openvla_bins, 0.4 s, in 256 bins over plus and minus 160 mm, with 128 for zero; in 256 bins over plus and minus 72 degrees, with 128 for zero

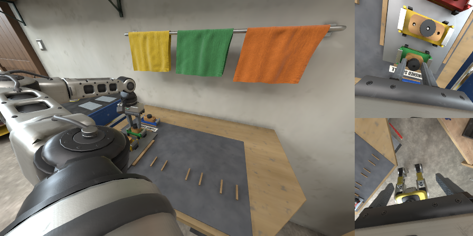R 255 146 48, 0 84 54, 56 44 -70, 110. L -216 36 608, 0 84 53, -95 -17 26, 38. Base. Head 56 32. Camera 430, 0 -84 -54

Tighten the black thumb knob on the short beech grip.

128 128 128 128 128 128 255 128 129 129 128 79 97 89 128 128 128 128 128
